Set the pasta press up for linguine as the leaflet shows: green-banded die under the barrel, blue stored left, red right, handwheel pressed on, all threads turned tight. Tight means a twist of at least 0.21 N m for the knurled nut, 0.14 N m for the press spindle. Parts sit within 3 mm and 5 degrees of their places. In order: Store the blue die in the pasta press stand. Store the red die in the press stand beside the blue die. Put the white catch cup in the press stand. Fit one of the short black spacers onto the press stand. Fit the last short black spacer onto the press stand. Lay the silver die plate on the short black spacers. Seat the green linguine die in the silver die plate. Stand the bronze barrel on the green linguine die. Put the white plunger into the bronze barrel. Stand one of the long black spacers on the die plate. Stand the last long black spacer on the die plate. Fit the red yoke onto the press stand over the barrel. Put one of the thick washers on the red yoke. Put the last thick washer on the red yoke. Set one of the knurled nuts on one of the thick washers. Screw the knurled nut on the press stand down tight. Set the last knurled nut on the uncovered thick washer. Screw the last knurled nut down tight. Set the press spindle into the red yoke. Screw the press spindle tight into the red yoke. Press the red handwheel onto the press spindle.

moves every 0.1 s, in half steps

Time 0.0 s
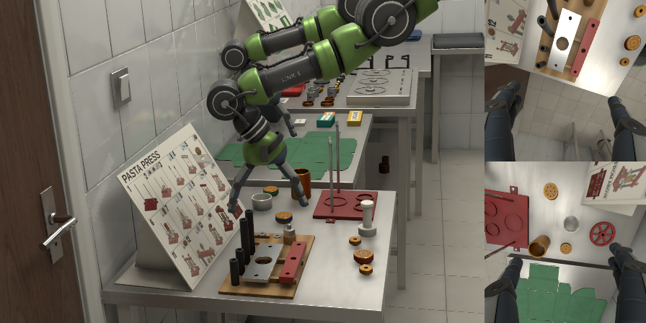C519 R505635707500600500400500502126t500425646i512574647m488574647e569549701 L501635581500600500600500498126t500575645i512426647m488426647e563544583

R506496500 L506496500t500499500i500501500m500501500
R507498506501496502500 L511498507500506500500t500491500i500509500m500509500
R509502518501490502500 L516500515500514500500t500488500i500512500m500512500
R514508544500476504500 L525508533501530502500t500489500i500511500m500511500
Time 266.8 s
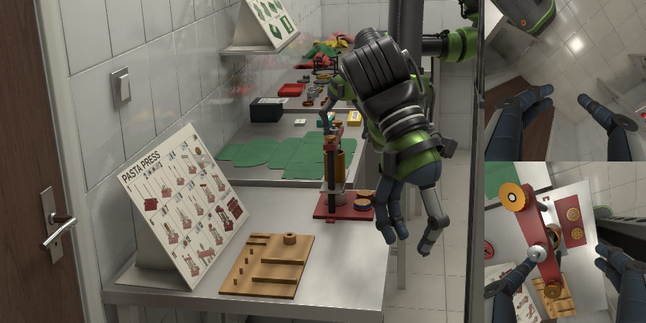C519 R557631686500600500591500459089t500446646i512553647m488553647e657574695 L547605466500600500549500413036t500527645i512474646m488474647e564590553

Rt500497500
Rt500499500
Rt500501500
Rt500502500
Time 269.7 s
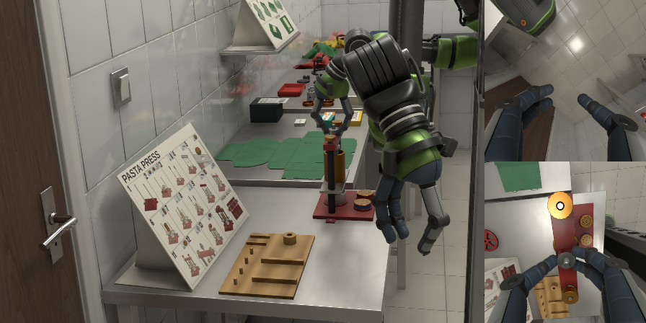C519 R549631693500600500597500474018t500482644i512518646m488516646e652579680 L547605467500600500549500413036t500527645i512474646m488474647e564590554

Rt500541472i500468483m500468483
Ri500468483
Rt500539474i500467483
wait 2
R503498501499508503500
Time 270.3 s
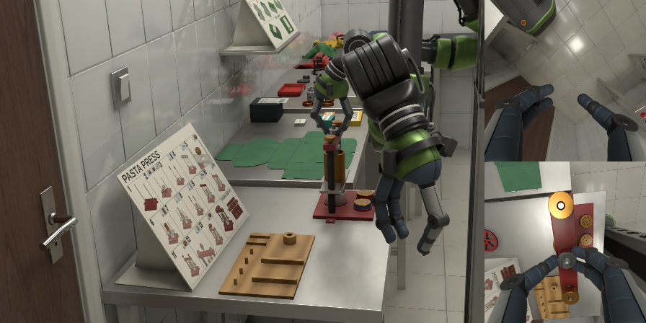C519 R549631693501600500597499474016t500483644i512518646m488516646e651579680 L547605467500600500549500413036t500527645i512474646m488474647e564590553

R503498501499522503500
R503498503501546502500
R503498503500570500500
R503498503500588500500
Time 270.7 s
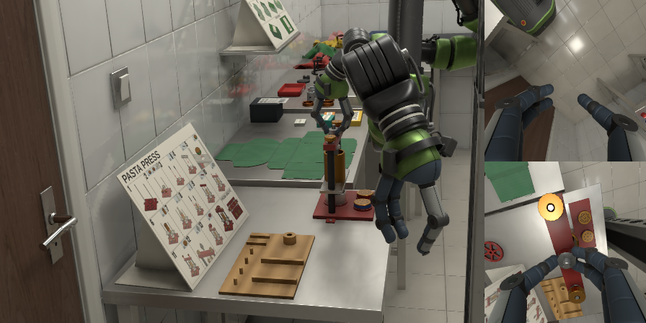C519 R549631693501600500589499454016t500483644i512517646m488516646e651579685 L547605467500600500549500413036t500527645i512474646m488474647e564590553

R503498503501598502500
R505498502503602501500
R504498500503604501500
R504498500502604499500
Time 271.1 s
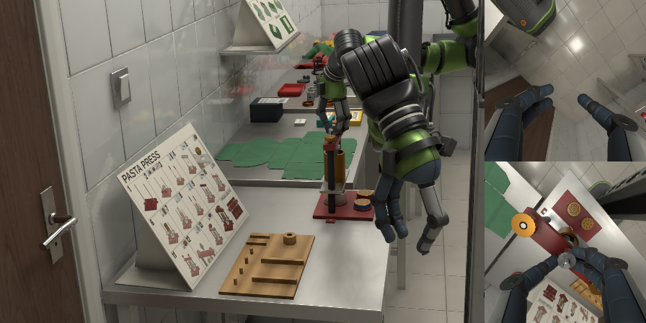C519 R549631693500600499550499414016t500483644i512517646m488516646e643584691 L547605467500600500549500413036t500527645i512474646m488474647e564590554

R504498500502604499500
R504498500502594499500
R504498499503578501500
R499498498501556502500i500471484m500466481
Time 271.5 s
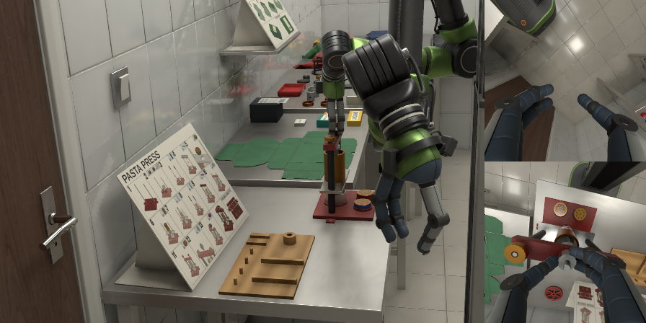C519 R550631693500600500499500400016t500483644i512514645m488518646e634588691 L547604467500600500549500413036t500527645i512474646m488474647e564590554

hold
R496498500500516500500t500538475i500474485m500463480
hold
R494498500
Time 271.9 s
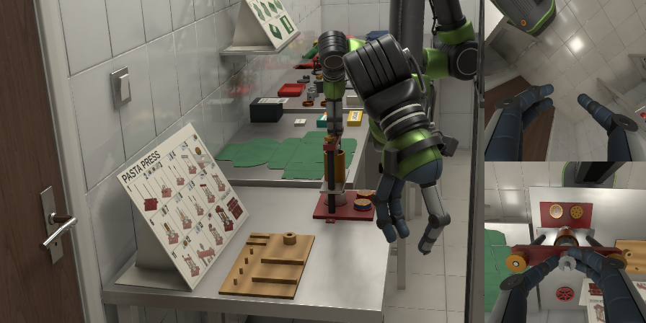C519 R551631693500600500486500401015t500484643i512513645m488519646e632588690 L548604467500600500549500413036t500527645i512474646m488474647e564590554

hold
Rt500535478i500477487m500466482
Rt500517492i500489495m500483494
Rt500499500i500501500m500500501
Rt500498500i500502500m500501500
Rt500497500i500503500m500502500
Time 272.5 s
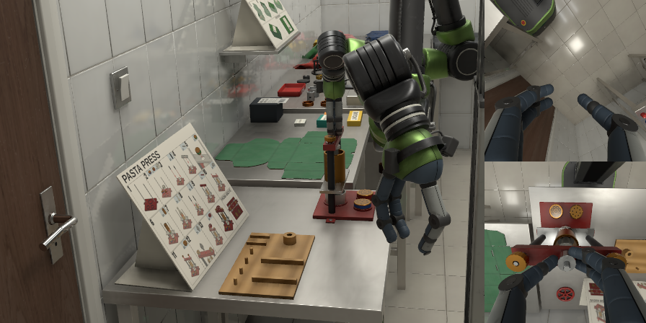C519 R550631693500600500485500401019t500481644i512514646m488521647e631588690 L548605467500600500549500413036t500527645i512474646m488474647e564590553

Rt500497500i500503500m500503500
Rt500495500i500508500m500505500
Rt500494501i500510500
Ri500510501
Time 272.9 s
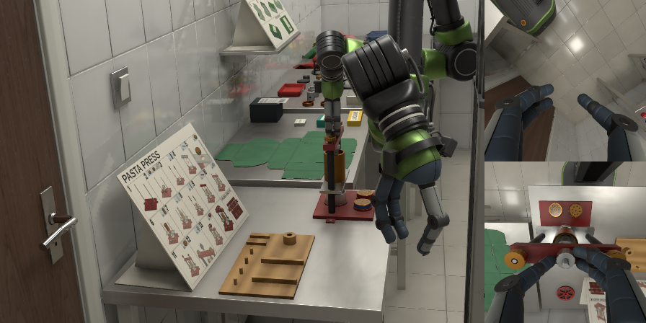C519 R549631693500600500485500401030t500476644i512522646m488524647e631589690 L547605467500600500549500413036t500527645i512474646m488474647e564590553

Rt500498501i500505501
Ri500501501
Ri500499500
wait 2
R503486501500494500500t500494500i500506500m500506500
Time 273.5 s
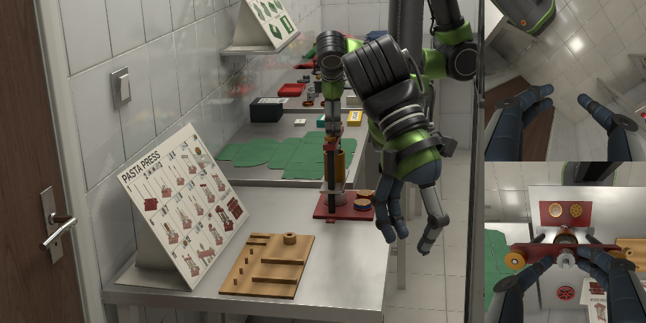C519 R550631693500600500485500401035t500474645i512526647m488526647e631589690 L547605467500600500549500413036t500527645i512474646m488474647e564590554

R503472501500490500500t500485500i500514500m500515500
R501456502500484500500t500484500i500515500m500516500
R499450503500480500500
R485464506500480500500i500506500
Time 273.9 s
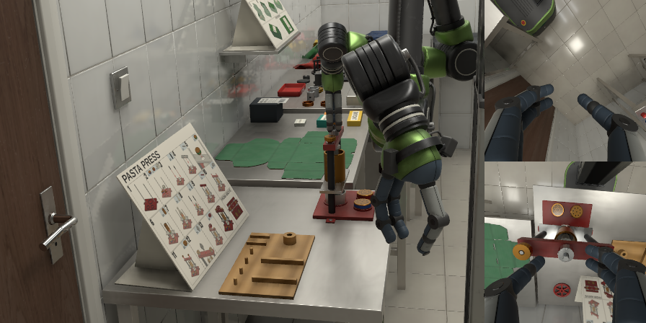C519 R550625693500600500493500400064t500459645i512539647m488540647e631589690 L547605467500600500549500413036t500527645i512474646m488474647e564590554

R466488511498480501500
R436516518498476501500
R411540525497472499500
R389562529497464499500
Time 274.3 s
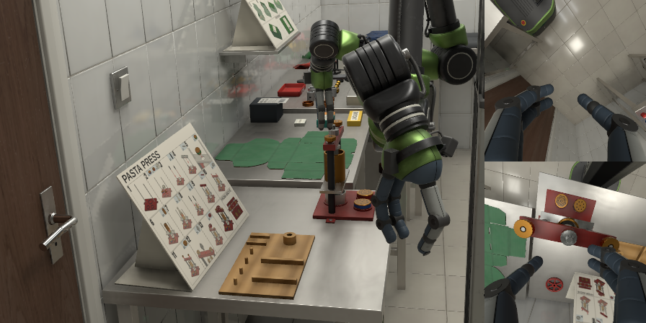C519 R541625695500600499507499400067t500457645i512542647m488542647e624591687 L547605467500600500549500413036t500527645i512474646m488474647e564590554

R377576531496458501500
R373588531496450501500
R372594529498448501500
R375596530499446503500
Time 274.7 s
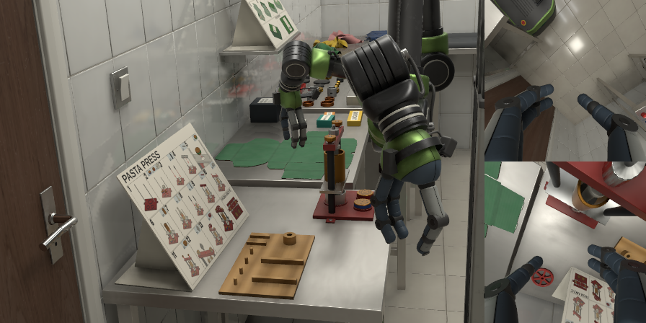C519 R519639700502600497533497406067t500457645i512542647m488542647e610593685 L547605467500600500549500413036t500527645i512474646m488474647e564590553

R375596530501446502500
R375594532501448504500
R374594534501450504500
R375592536501454504500
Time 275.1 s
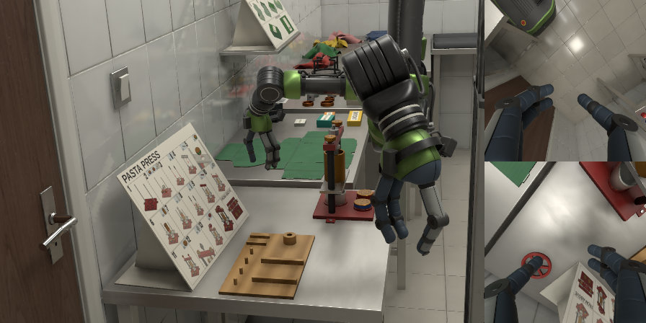C519 R498656705503600498560497420067t500457645i512542647m488542647e592593685 L547605467500600500549500413036t500527645i512474646m488474647e564590553

R375588536502456506500
R382580534502460506500
R395570527502466506500
R420552519501474504500
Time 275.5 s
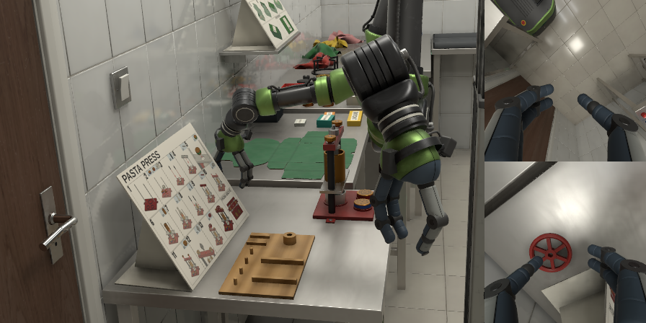C519 R477670711502600500577499437068t500457645i512542647m488542647e572589689 L547605467500600500549500413036t500527645i512474646m488474647e564590553

R445534514500482504500
R472518506
R491508504
hold
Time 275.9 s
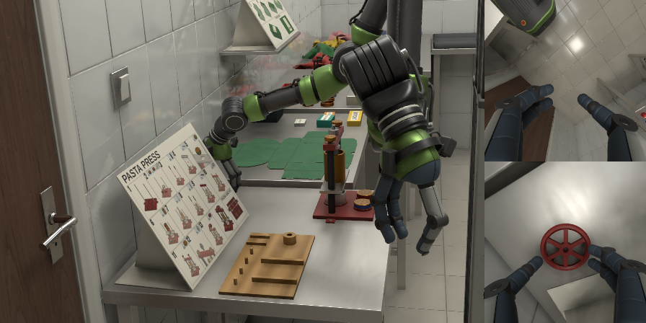C519 R469675712500600500582500443068t500457645i512542647m488542647e563586690 L547605467500600500549500413036t500527645i512474646m488474647e564590554

hold
hold
hold
R501502502t500492500i500508500m500508500
R503504501t500483500i500517500m500517500
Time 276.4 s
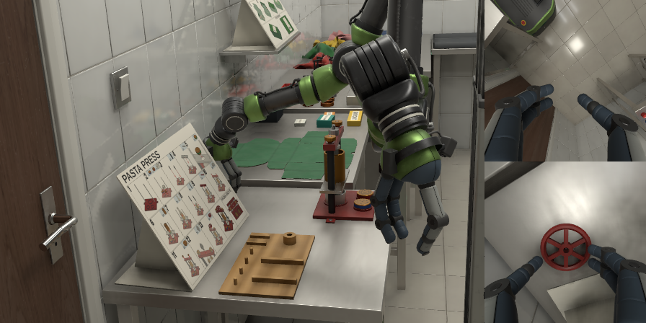C519 R469675712500600500582500443070t500456645i512543647m488543647e563586690 L547605467500600500549500413036t500527645i512474646m488474647e564590554

R503506503t500481500i500519500m500518500
R505510502t500487500
R503510503502500499500
R503510503
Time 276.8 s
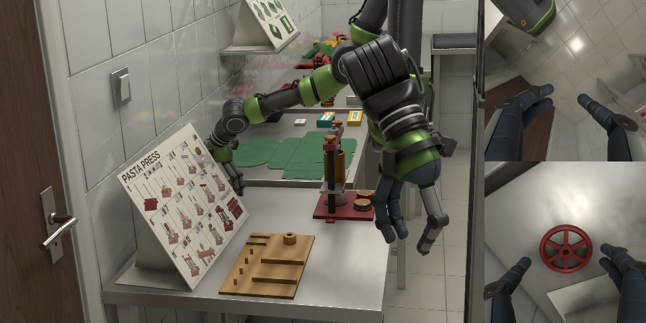C519 R470677712500600500582500443105t500438645i512561647m488560647e562585691 L547605467500600500549500413036t500527645i512474646m488474647e564590554

R503506501
R503504501
hold
hold
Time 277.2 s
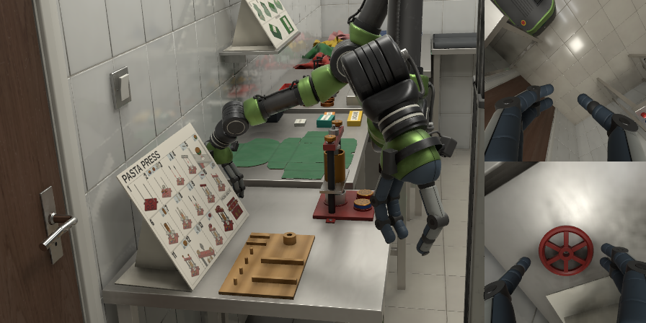C519 R470678712500600501582500443106t500438645i512561647m488561647e562585691 L547605467500600500549500413036t500527645i512474646m488474647e564590554

hold
hold
hold
R503496501
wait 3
R503512501498500501500
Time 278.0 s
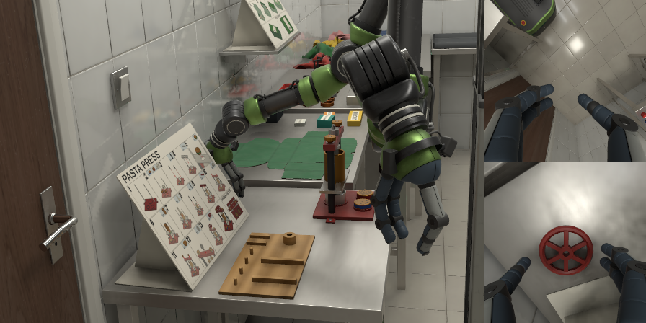C519 R470677712500600501582500443106t500438645i512561647m488561647e562585691 L547605467500600500549500413036t500527645i512474646m488474647e564590554

R503522501
R503532501
R503532501
R503524501
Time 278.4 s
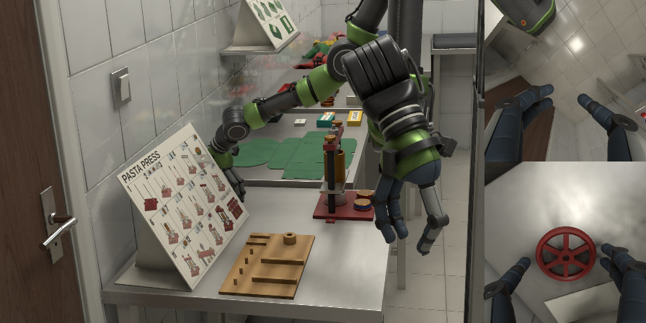C519 R470682712500600500582500443106t500438645i512562647m488561647e559584691 L547605467500600500549500413036t500527645i512474646m488474647e564590554

hold
hold
hold
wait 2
Rt500505500i500496500m500496500
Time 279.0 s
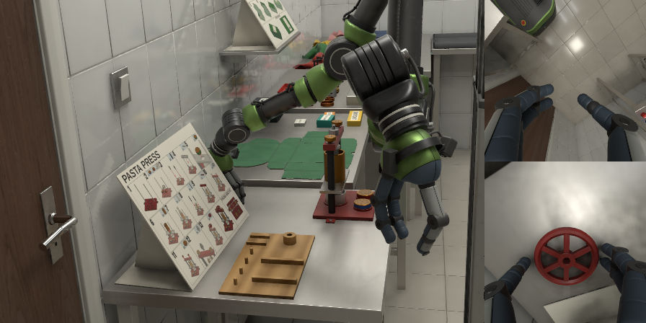C519 R470683712500600500582500443106t500438645i512562647m488561647e557583691 L547605467500600500549500413036t500527645i512474646m488474647e564590554

hold
Rt500505500i500495500m500495500
Rt500505500i500495500m500495500
R503500501t500505500i500495500m500495500
Rt500505500i500495500m500494500
Rt500505500i500494500m500494500
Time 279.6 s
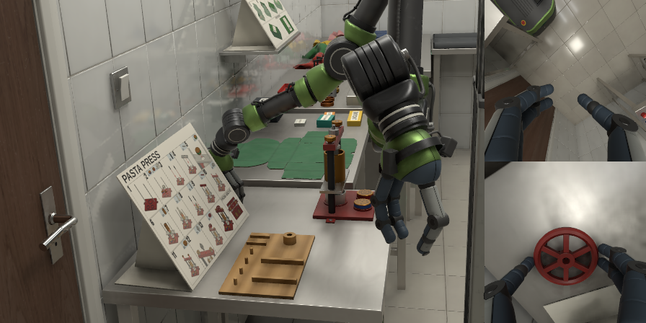C519 R470683712500600500582500443093t500445645i512556646m488556646e557583691 L547605467500600500549500413036t500527645i512474646m488474647e564590554

Rt500501500i500494500m500494500
Ri500494500m500499500
Rt500507501i500495501m500495501
Rt500519500i500488501m500487501
Rt500530497i500480500m500478500
Rt500531496i500476499m500475499
Rt500531496i500474499m500473499
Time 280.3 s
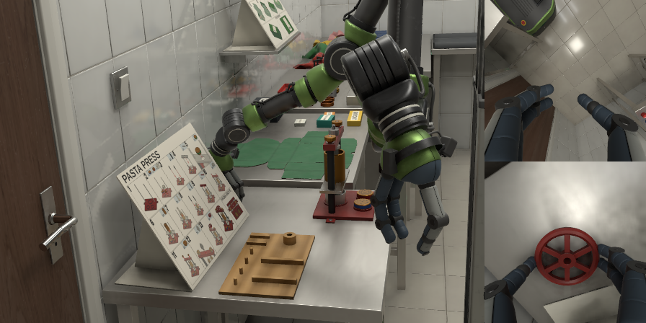C519 R470683712500600500582500443087t500450645i512554646m488554646e558583691 L547605467500600500549500413036t500527645i512474646m488474647e564590554

hold
hold
R503488501
R506474500
R518456497500504500500
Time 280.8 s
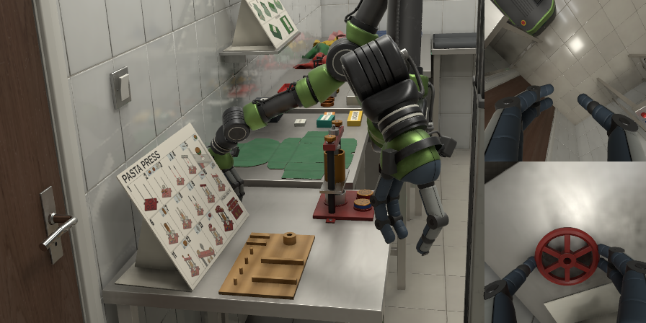C519 R470681712500600500582500443087t500450645i512554646m488554646e559584691 L547605467500600500549500413036t500527645i512474646m488474647e564590554

R538444492498508501500
R565428486497514499500
R589414481497520497500
R605406478497524497500
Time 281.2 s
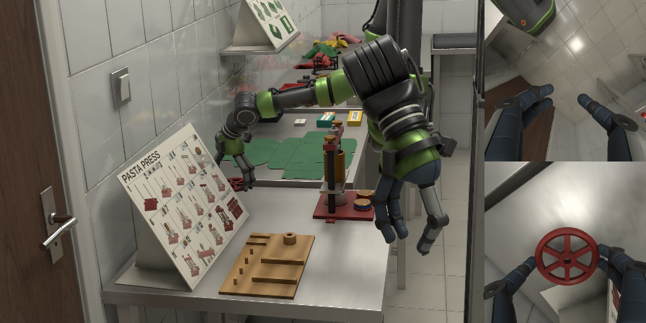C519 R481669710501600499577498436087t500450645i512554646m488554646e574590688 L547605467500600500549500413036t500527645i512474646m488474647e564590553

R613402477497526497500
R617400475496526495500
R618400473496526495500
R616398473496526495500
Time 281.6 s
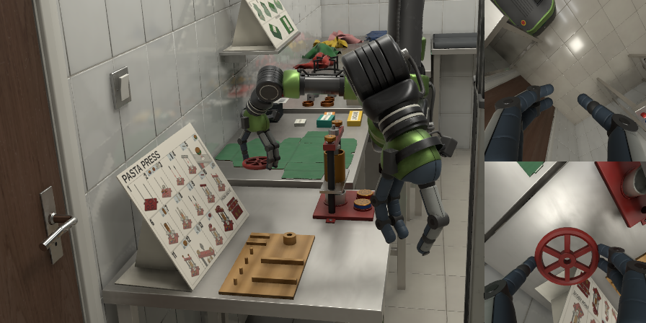C519 R500652705502600496566496425087t500450645i512554646m488554646e594594685 L547605467500600500549500413036t500527645i512474646m488474647e564590553

R616398473494524496500
R614396474493522494500
R614396474493520494500
R612396473496520495500
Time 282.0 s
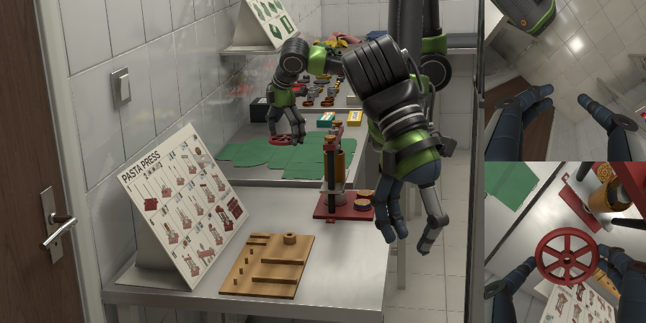C519 R519635701504600493556492417087t500450645i512554646m488554646e610593684 L547605467500600500549500413036t500527645i512474646m488474647e564590554

R610402474496518495500
R604418476497516499500
R597440479500514500500
R592468478505514502500
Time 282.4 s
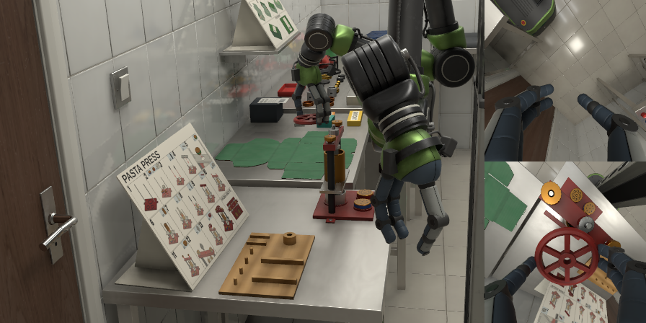C519 R537621696503600492548492413087t500450645i512554646m488554646e624591684 L547605467500600500549500413036t500527645i512474646m488474647e564590554

R590490479510512503500
R575504483512508504500
R555508488510506505500
R532506494
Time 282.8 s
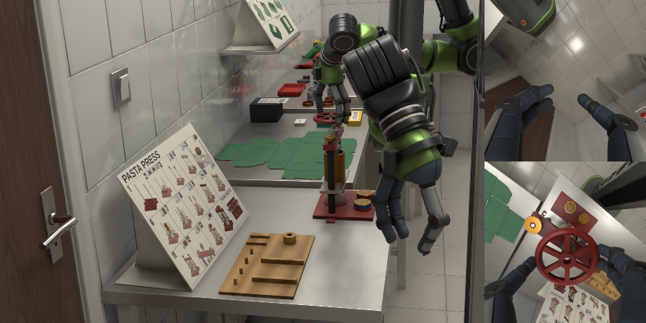C519 R549622693500600498543499410087t500450645i512554646m488554646e638586689 L547605467500600500549500413036t500527645i512474646m488474647e564590553

hold
hold
R500500500
hold
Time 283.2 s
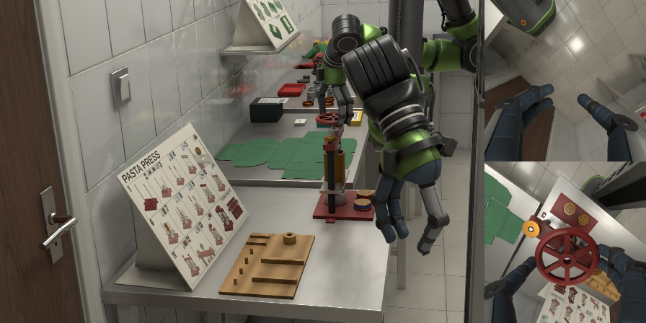C519 R549622693500600499543499410087t500450645i512554646m488554646e640585691 L547605467500600500549500413036t500527645i512474646m488474647e564590553

hold
hold
R501500502
R501502502
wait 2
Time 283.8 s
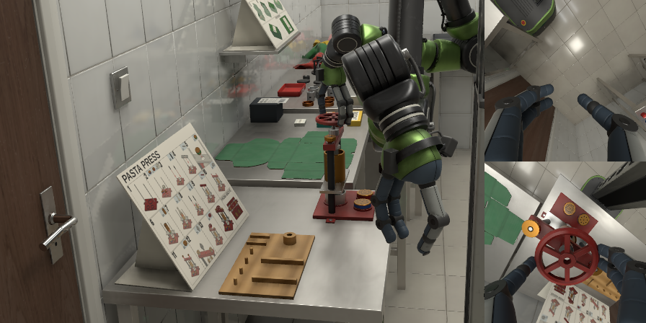C519 R549622693500600499543499410087t500450645i512554646m488554646e640585691 L547605467500600500549500413036t500527645i512474646m488474647e564590554

hold
R503502501
R503506501
R503508501
R501512502
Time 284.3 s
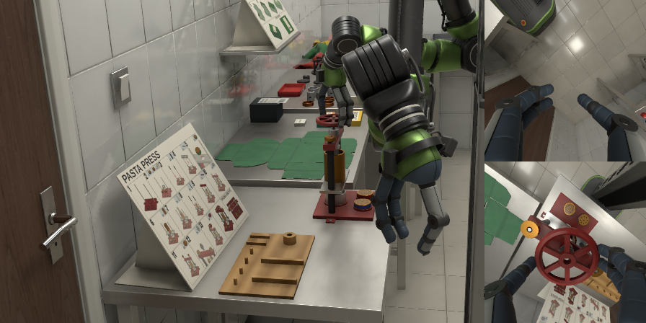C519 R550623693500600499543499410087t500450645i512554646m488554646e641585691 L547605467500600500549500413036t500527645i512474646m488474647e564590554

R501512502
R501512502
R501508502
hold
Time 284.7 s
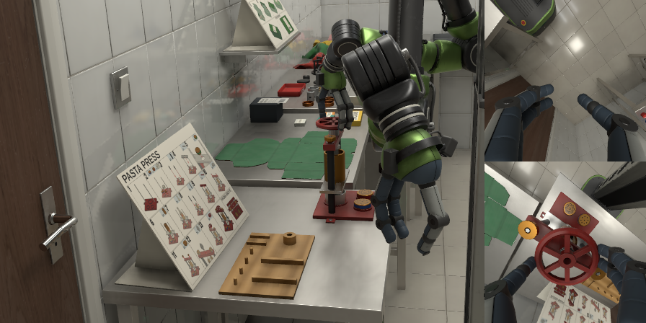C519 R549625693500600499543499410087t500450645i512554646m488554646e641584691 L547605467500600500549500413036t500527645i512474646m488474647e564590554

hold
hold
R503506501t500536494i500469498m500468498
R503514501t500549487i500458495m500458494
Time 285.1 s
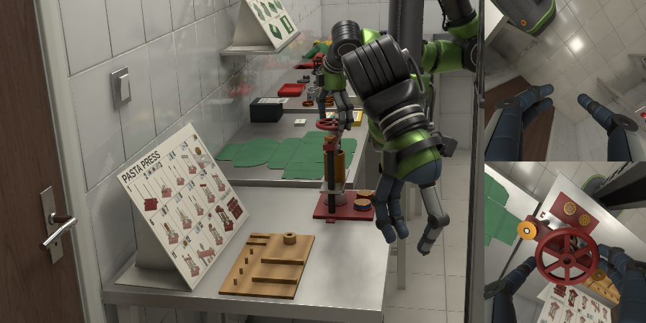C519 R549626693500600499543499410087t500450645i512554646m488554646e641584691 L547605467500600500549500413036t500527645i512474646m488474647e564590554

R503520501t500550485i500457493m500456493
R501520502t500551485i500456493m500455493
R503522501
R503528501
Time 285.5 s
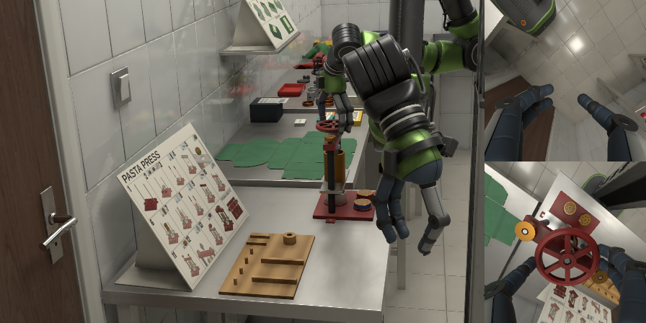C519 R549627693499600499543499410086t500450645i512553646m488554646e641584691 L548605467500600500549500413036t500527645i512474646m488474647e564590554

R503534501
R503538501
hold
hold
